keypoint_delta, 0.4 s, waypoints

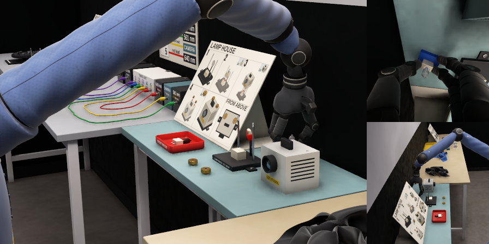R 279 482 1573, 2 98 21, -93 10 -36, 28, tips 0 -26 177, 15 31 178, -15 19 181. Base. Camera 525, -1 25 97, 100 3 0

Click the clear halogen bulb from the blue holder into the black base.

R500497500486502494516499506t500514495i500500500m500487496 B500500500
